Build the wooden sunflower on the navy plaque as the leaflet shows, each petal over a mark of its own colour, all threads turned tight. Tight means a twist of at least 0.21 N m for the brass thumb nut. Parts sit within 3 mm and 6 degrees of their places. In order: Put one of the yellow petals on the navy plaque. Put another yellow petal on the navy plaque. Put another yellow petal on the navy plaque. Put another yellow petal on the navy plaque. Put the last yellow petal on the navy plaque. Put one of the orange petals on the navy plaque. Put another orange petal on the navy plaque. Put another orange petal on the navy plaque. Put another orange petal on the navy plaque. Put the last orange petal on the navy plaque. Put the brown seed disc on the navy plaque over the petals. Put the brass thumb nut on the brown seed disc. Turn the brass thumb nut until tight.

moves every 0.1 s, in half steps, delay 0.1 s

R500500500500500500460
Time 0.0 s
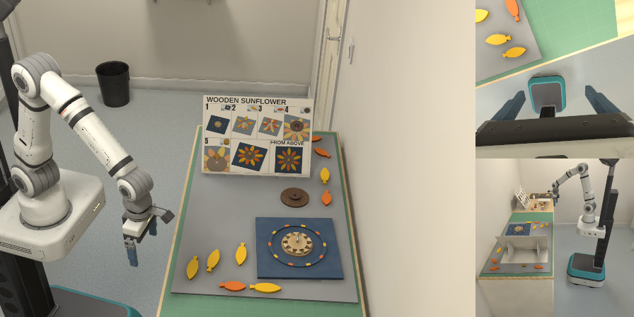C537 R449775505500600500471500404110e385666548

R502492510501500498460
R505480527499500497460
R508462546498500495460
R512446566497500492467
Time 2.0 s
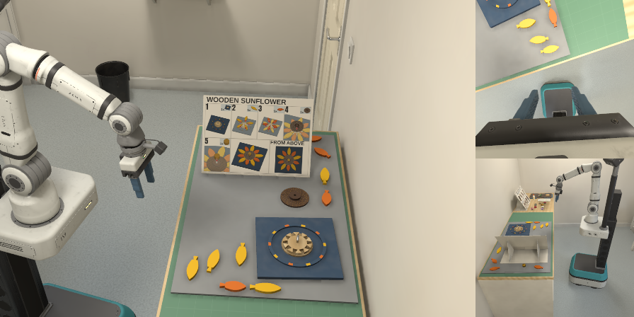C537 R445750540514599496472500404060e356661567

B484500500
B494500502
B499500507
B500500515
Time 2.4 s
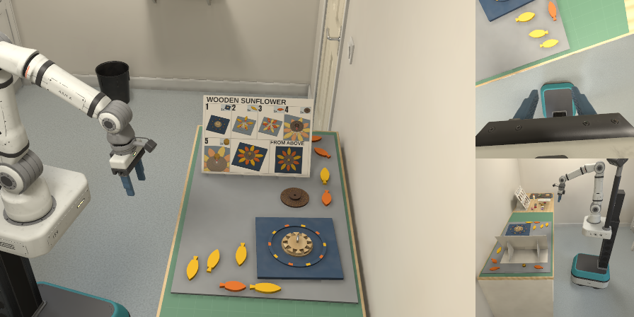C537 R441751542514599496472500404060e349661569

B500500526
B500500536
B501501544
R501500503 B501500553
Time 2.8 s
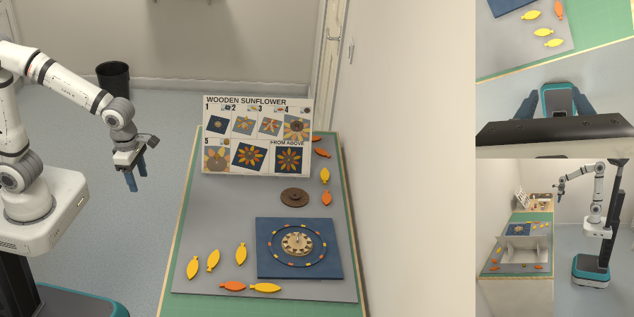C537 R442750549514599497478500402060e349661570

B501501562
B501501571
B501501580
B500501588
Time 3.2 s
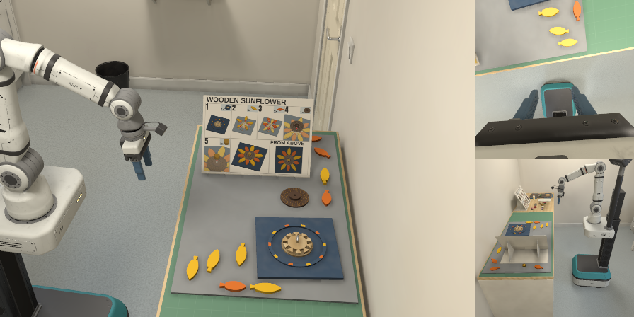C537 R445750563514599499491500400060e350661573

B500502596
R497500501 B501504602
B501504608
B499502611
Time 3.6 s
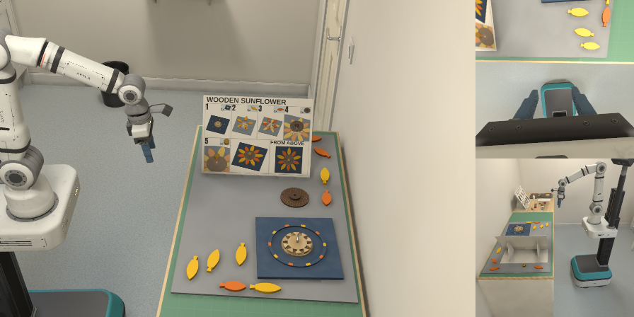C537 R446751587514599501511500401060e350661576

R494496495501500498500 B500504615
B502508614
B500504613
B498503616
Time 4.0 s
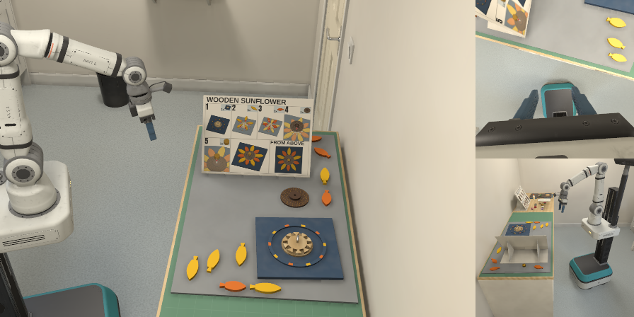C537 R439751616513599505537500407060e349661580

B502510610
B501509608
B498504605
B500508607
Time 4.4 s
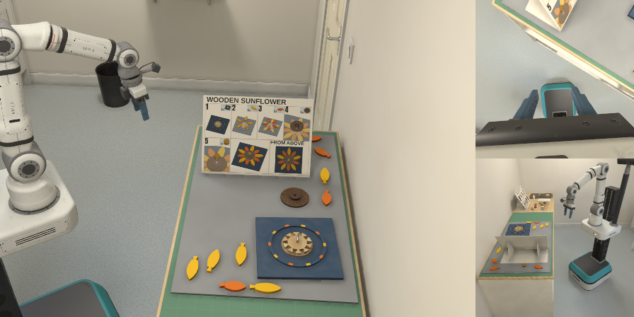C537 R424751641512599509560500420060e347661584

R500500504 B502512603
B499508602
B501508604
B504514591
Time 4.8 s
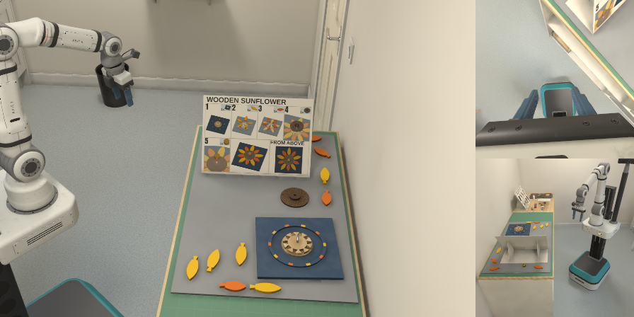C537 R404749661509599513578501437060e344661589

B501510581
B499508580
B501512573
B500513565
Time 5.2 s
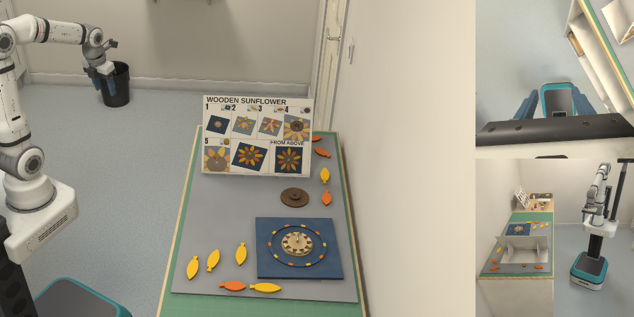C537 R386750677507599514589500454060e341661592

B498510563
R508494484 B499512558
B499515550
B498513542
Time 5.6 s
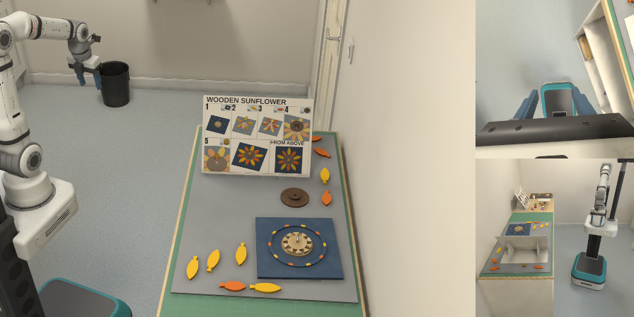C537 R371751684505599514594500466060e339661594

B497513537
B497514528
B496514522
R503500499 B497514515
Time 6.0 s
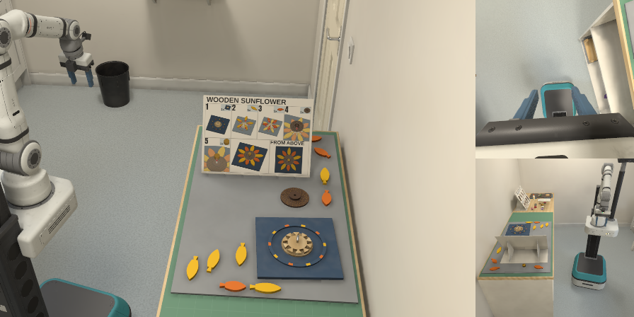C537 R365751686504599514596500472060e339661594

R506498496 B502515509
B509515504
B518514496
B527513488
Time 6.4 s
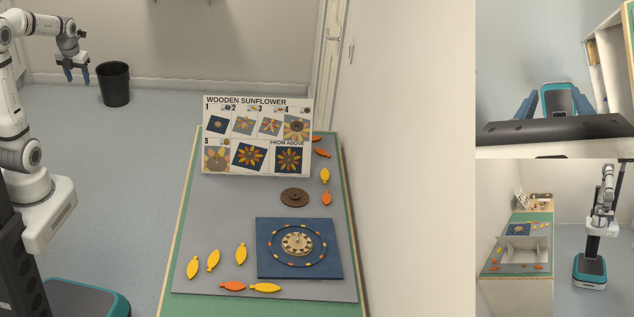C537 R362750692503599515597500477060e339661600

B534512484
B540511483
B544510483
R500500500 B546510483
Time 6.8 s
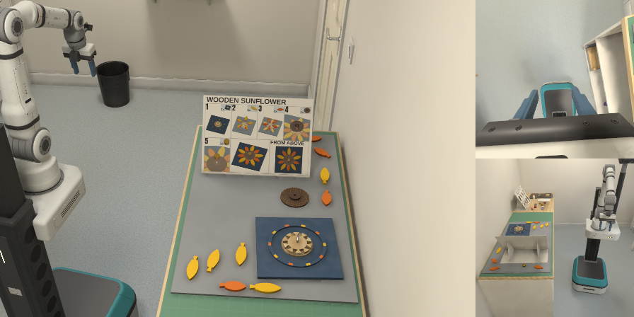C537 R365751707503599515597500477060e342661612

B547509483
B546509483
B543508483
B538508483
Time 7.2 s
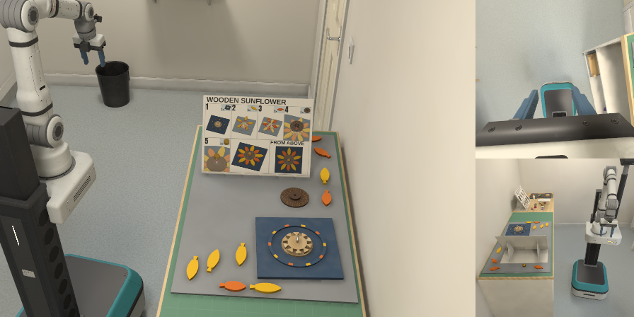C537 R369751727503599514597500478060e346661632

B531507483
B523507482
B514507482
B505507481
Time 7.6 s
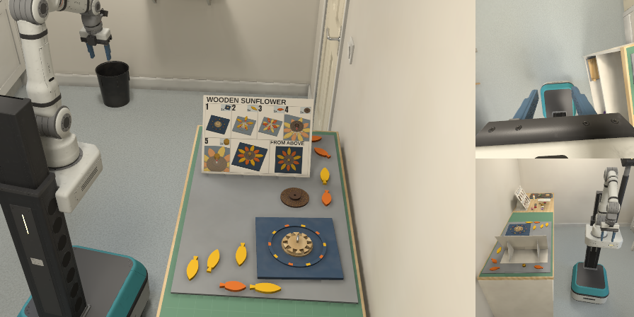C537 R372751739503599514598500478060e349661645

B501507479
B502506478
R502500501500502500500 B504506471
B506506461
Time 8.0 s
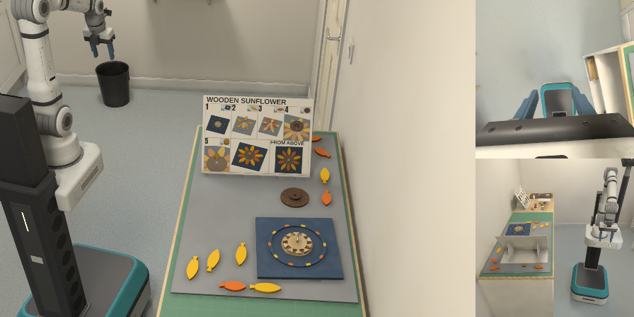C537 R376751740504599514596500474060e351661648

B508505451
B511505440
B513504428
R502502501 B515504414
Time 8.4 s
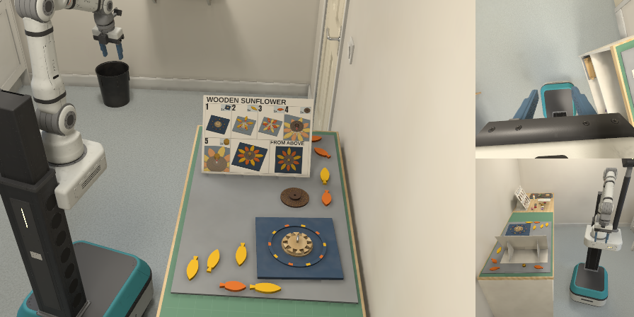C537 R385750742505599514594500467060e353661651

B516503404
R503500499 B518502394
B519501386
B522499379
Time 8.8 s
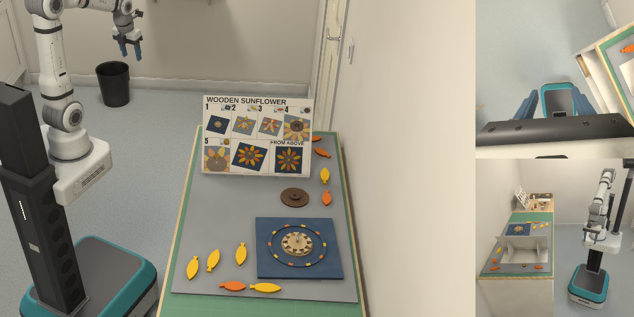C537 R405751741507599513588500452060e358661656

B523498374
R504502500 B524498370
B525496365
B528492368
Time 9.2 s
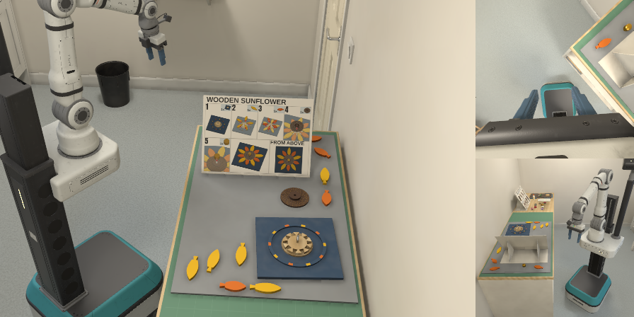C537 R432750732510599511574500433060e366661662

B526493371
B524494374
B529487391
B529487407
